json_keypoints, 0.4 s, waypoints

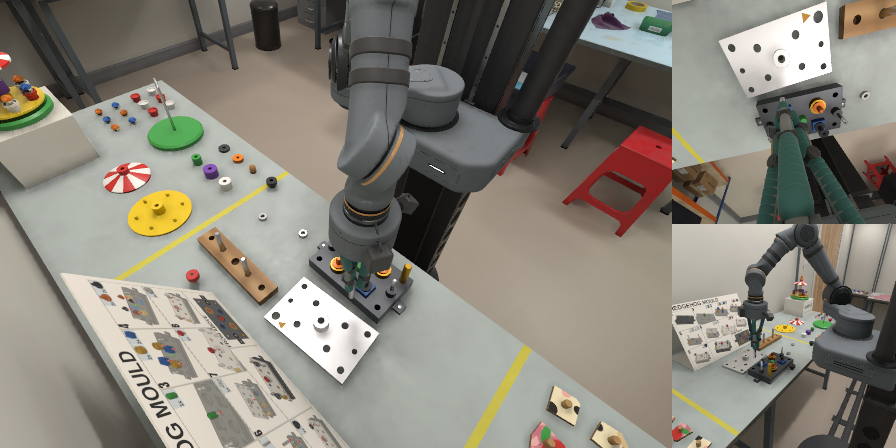R 435 126 117, 1 -1 -100, 49 -87 1, 10. Base. Camera 694 293 657, -48 -41 -78, -67 74 3
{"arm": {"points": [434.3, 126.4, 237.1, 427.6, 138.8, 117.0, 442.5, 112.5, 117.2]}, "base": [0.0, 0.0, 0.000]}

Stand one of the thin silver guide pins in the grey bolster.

{"arm": {"points": [405.6, 170.7, 220.6, 401.1, 179.4, 100.6, 411.0, 162.0, 100.6]}}
